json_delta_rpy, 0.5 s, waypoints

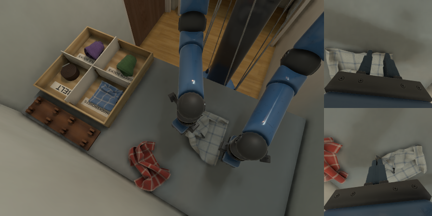R 485 -25 93, 1 0 -100, -96 28 -1, 2. L 492 165 51, 0 -1 -100, 100 3 0, 31. Base. Camera 664 9 731, -30 -22 -93, -50 86 -4

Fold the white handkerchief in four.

{"right": {"position": {"x": 2.3, "y": -7.1, "z": -4.6}, "rotation": {"roll": 0.0, "pitch": 0.1, "yaw": 16.4}, "grip": 0.00}, "left": {"position": {"x": 1.8, "y": -14.3, "z": -7.2}, "rotation": {"roll": -0.1, "pitch": 0.0, "yaw": 0.0}}, "base": {"forward": 0.0, "left": 0.3, "turn_left": 0.0}}
